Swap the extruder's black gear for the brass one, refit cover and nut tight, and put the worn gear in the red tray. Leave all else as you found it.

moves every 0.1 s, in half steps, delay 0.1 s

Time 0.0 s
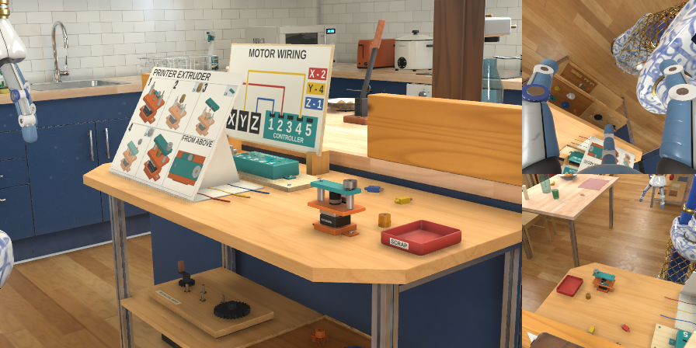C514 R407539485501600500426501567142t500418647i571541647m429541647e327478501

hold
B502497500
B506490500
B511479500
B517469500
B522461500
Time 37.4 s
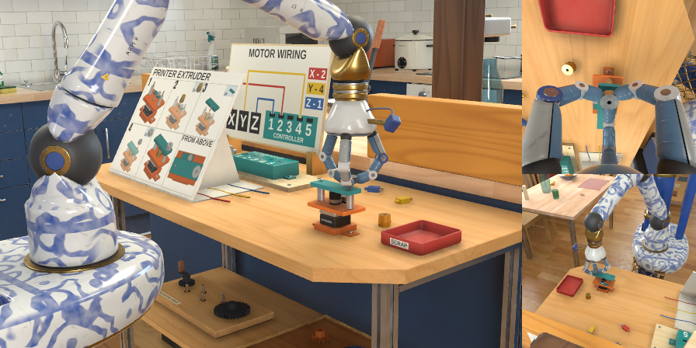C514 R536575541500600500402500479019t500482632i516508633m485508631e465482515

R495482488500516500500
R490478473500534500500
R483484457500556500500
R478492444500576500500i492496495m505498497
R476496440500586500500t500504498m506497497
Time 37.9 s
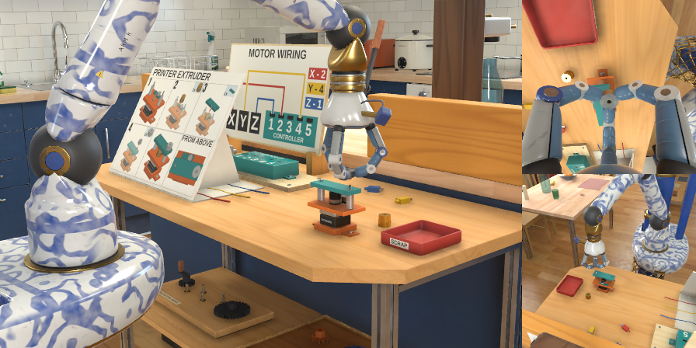C514 R533571533500600500401500511019t500482632i516508633m485508631e459479514

R476500440500588500500t500505498i491495494m506497496
R478510444500588500500
R480524448500588502500
R487546463498584502500
R492568477498574500500
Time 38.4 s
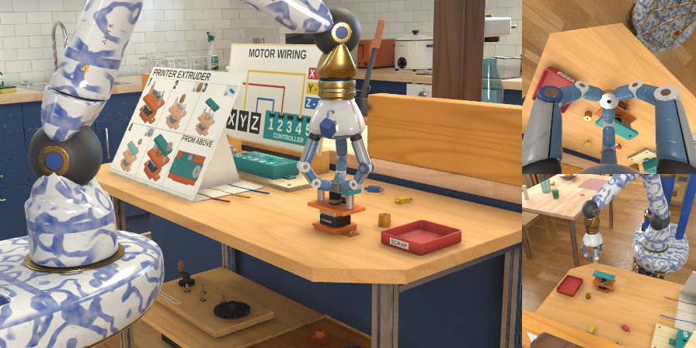C514 R528574519500600501435500576019t500482632i516508633m485508631e454477512

R497580490498546500500
R498580496
R500566500
R500548500
R498530500
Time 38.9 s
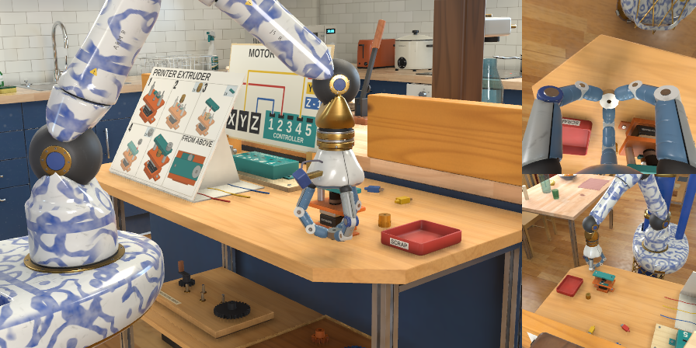C514 R527595516499600500466500594019t500482632i516508633m485508631e464482513

R500518500t500504498i492496496m505497498
R500510500t500503498i493497496m504498498
R500506500m503498498
Rm504498498
Ri493496496m506497497
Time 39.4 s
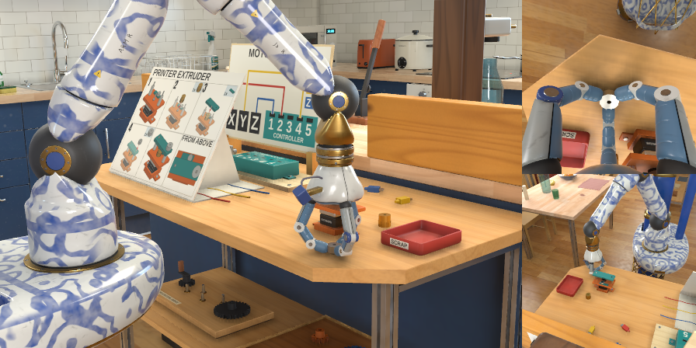C514 R527599516500600500466500594019t500482632i515508632m485508632e465483513

Rt500504498i492495495m507497496
hold
R500500500
hold
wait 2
R500500500500504500500i493496496m506497497
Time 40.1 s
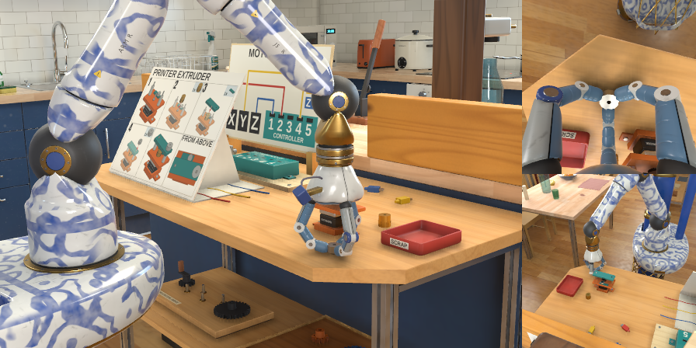C514 R527599516500600500466500594019t500482632i515508632m485508631e465483513

R500500500500506500500t500502500i497498499m503499499
R500498500t500499500i500500501m500501500
R500494500i501501500m499501500
R500484500t500498499i501501499m498501499
R500470500t500498500i502501499
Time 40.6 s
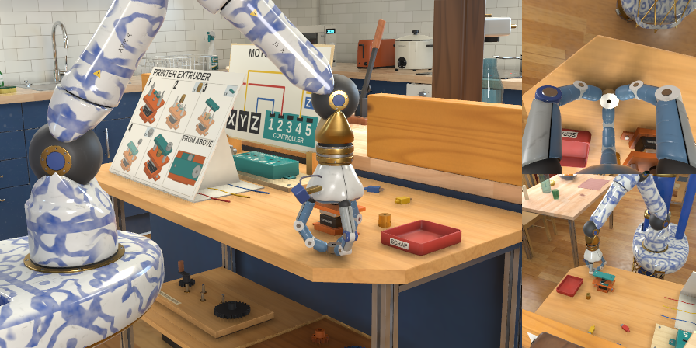C514 R526597516500600500468500595022t500480632i517509633m483509632e464482513

R500452500500504500500t500495500i504502499m496502500
R500436502500512500500t500490501i509505500m491505501
R500418502500538500500t500487504i513508505m487508506
R501408508500564500500t500489505i511507506m489507506
R505422537500584500500m493505505
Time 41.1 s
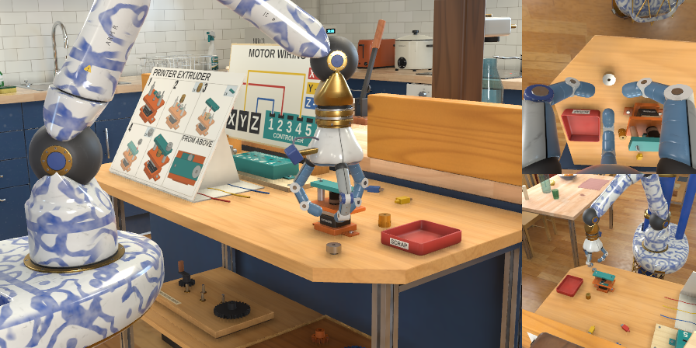C514 R527578517500600500495500600050t500467635i529516636m472516636e455477514

R511444569500594500500
R515472591500596502500
R517492598500592500500
R515504597500576500500
R511508587500556500500t500499501
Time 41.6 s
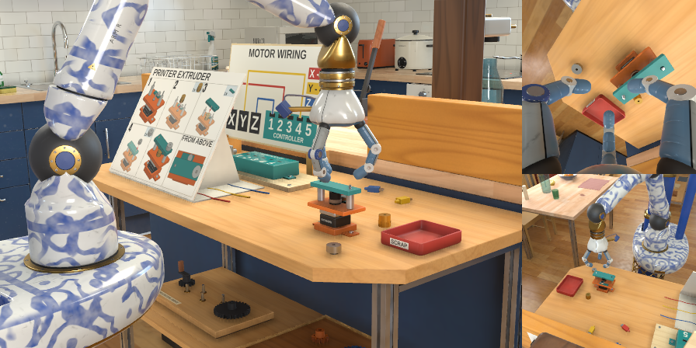C514 R530571540500600499571501571055t500465637i531518638m469518638e456478524

R509516561502530498500
R506522533502510498500
R501514512
hold
R500500500
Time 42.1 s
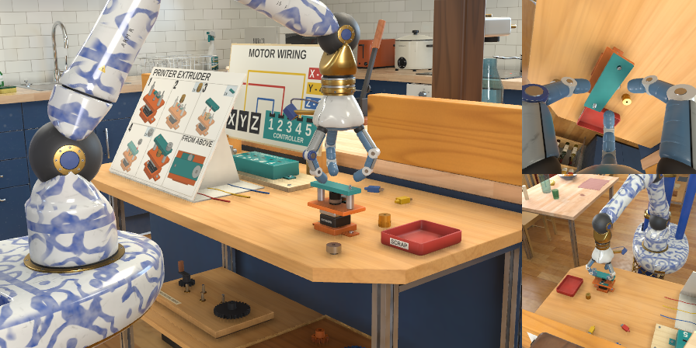C514 R531574549500600500580500560056t500464638i531518638m469518638e459481528

hold
R500502500t500502498i498499497m502499497
R500510500500498500500t500504496i499500500m501500500
R502520500t500504498i496498499m504498499
R502524500t500500499i499499497m501499497
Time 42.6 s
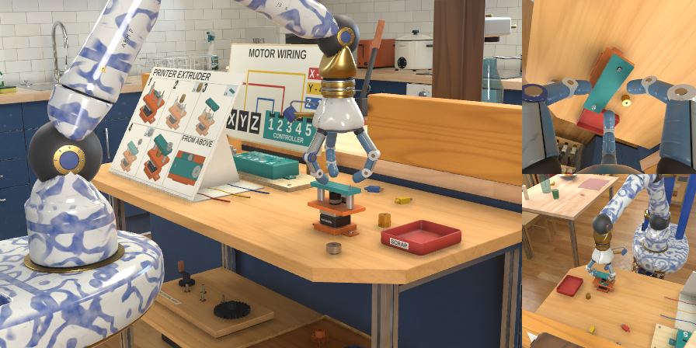C514 R531577549500600500579500561052t500467635i530518637m470517637e460481528

R500522500t500500499i501500500m499500500
R500516500t500501500i498498499m502499499
R500508500t500500499i500500498m500500498
Rt500500501i499499499m501500499
R500500500t500502499i496498498m504498498
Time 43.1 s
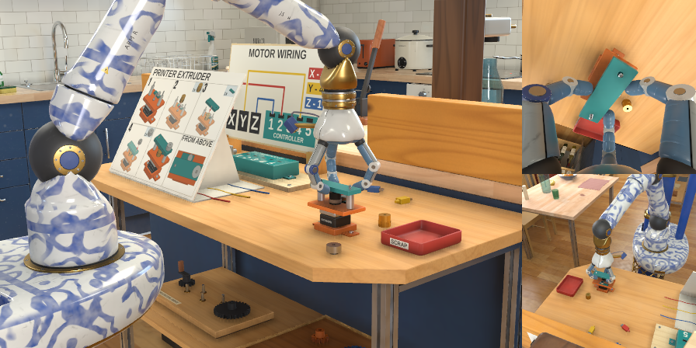C514 R531580549500600500579500561049t500467635i528516634m472516634e461482528

Rt500500499i500500499m500500499
Rt500502498i497498498m503498498
Rt500499499i502501500m498501500
R500500500t500504499i495497500m505497500
R500502500t500501500i498499499m502499499
R500502500500502500500t500503499i494497497m505497497
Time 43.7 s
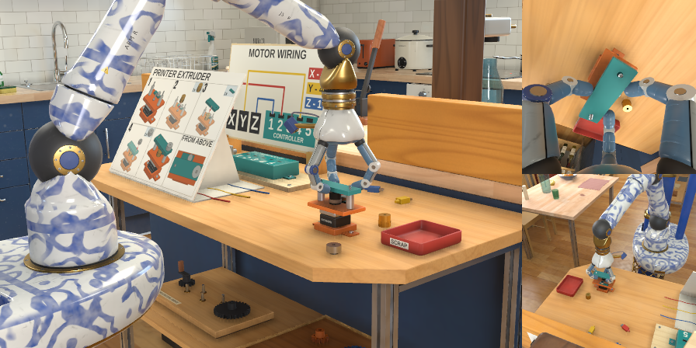C514 R532581549500600500579500561043t500469633i525515634m475515633e462482528

Rt500503499i496497497m504497497
Rt500504498i496497498m504497498
hold
R500498500i497497499
R500496500
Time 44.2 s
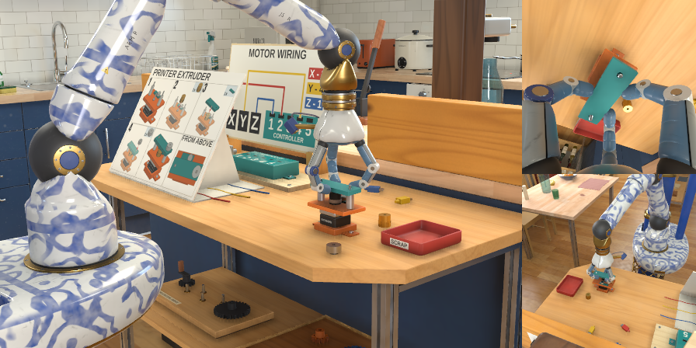C514 R532581549500600500580500560039t500469633i522514631m478514631e462482529

R500490500
R500482500
R500476500
R500474500
R490474493
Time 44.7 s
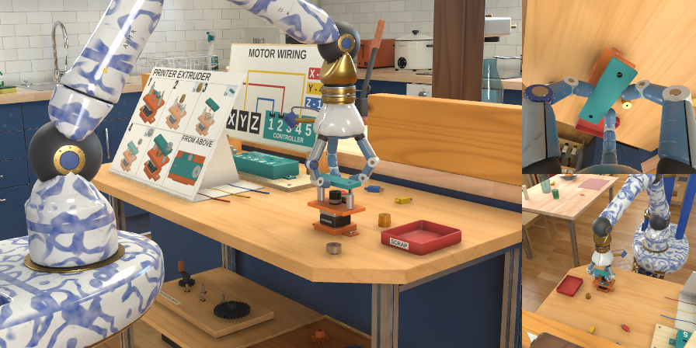C514 R532577549500600500580500560038t500469633i521513631m479514631e460481528

R475478482
R458484467
R441492455
R432500449
R428508444
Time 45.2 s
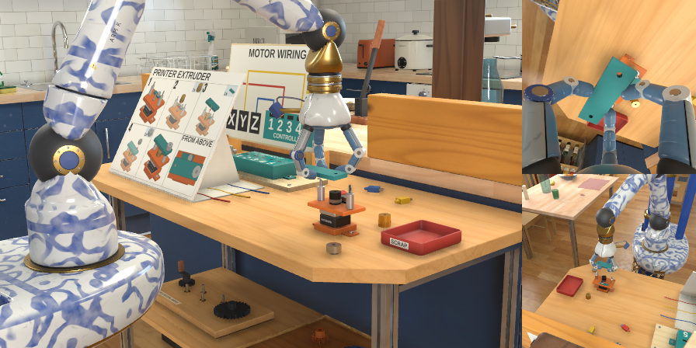C514 R521573541501600500580499560038t500469633i521513631m479514631e448475522

R441530453500500502500
R462562471
R481580487
R492584495
R498572498
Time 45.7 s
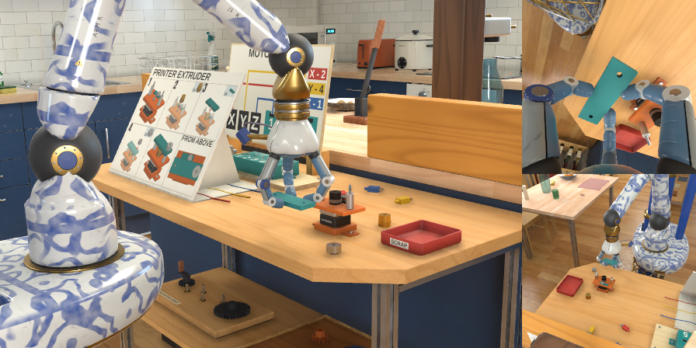C514 R510587533500600500580500560038t500469633i521513631m479514631e448475521

R500554500
R500536500
R500524500
R500514500
R500508500
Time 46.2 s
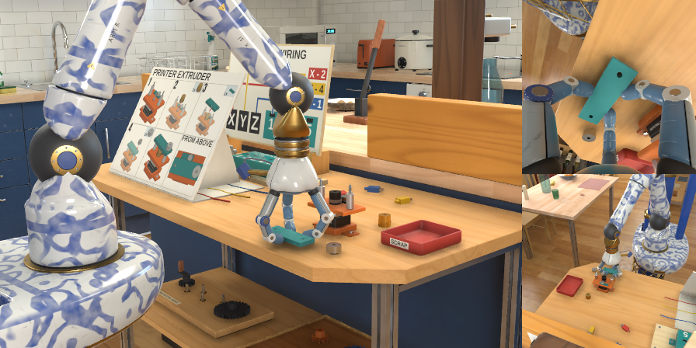C514 R510599532500600500580500560038t500469633i521513631m479514631e454477523

hold
hold
R502502502t500502499i498498499
Rt500501500i499499500m501499500
R502500502t500500501i501500500m499500500
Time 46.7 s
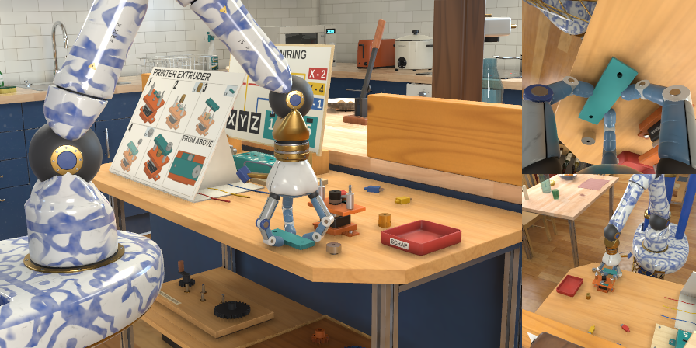C514 R510599533500600500580500560038t500469632i521513631m479514631e455478523

R502496502t500499502i502501500m499501500
R500486500t500499502i502501500m498501500
R500476500t500498504i503501500m497501500
R500462500t500496506i506503504m493503505
R500448500i508504506m492504506
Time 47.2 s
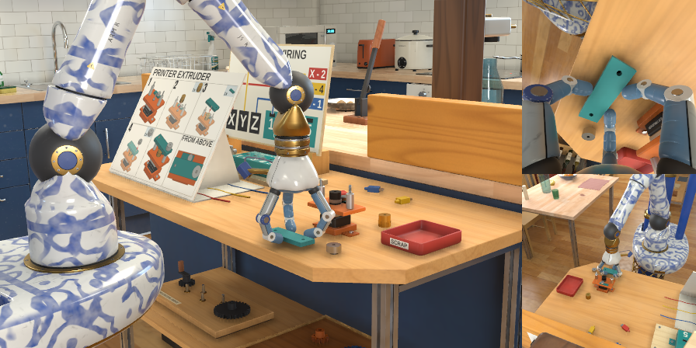C514 R510596533500600500580500560043t500467636i523515632m476515632e451476522

R500432500t500497502
R502418502t500500499
R515416511i502500501m498500501
R530426522
R551454540
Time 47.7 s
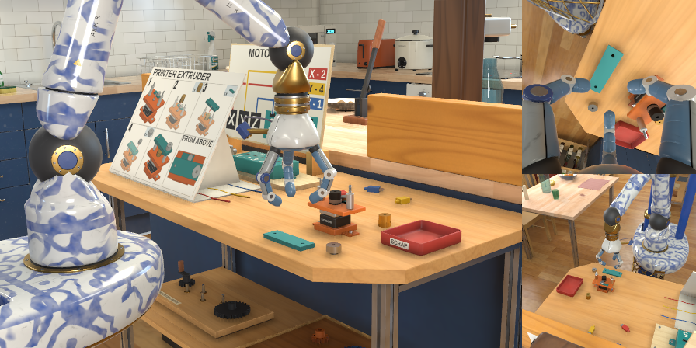C514 R511578534501600500580499560056t500464638i531518638m469518637e443473520

R566482551
R570502553
R561508547
R540516531
R523520518
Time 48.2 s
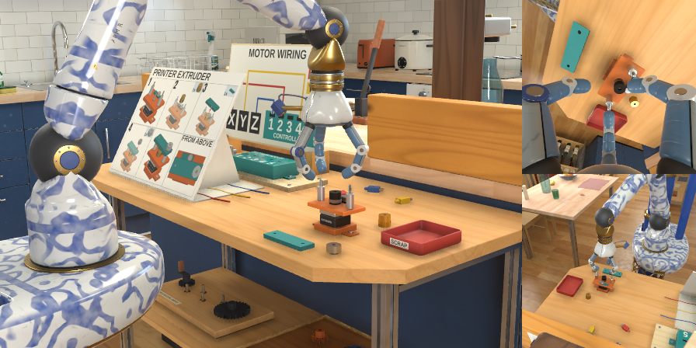C514 R528573547499600500580501560056t500464638i531518638m469518638e457479527

R510514507
hold
hold
hold
R500514500500498500500t500504496i496497495m505497495
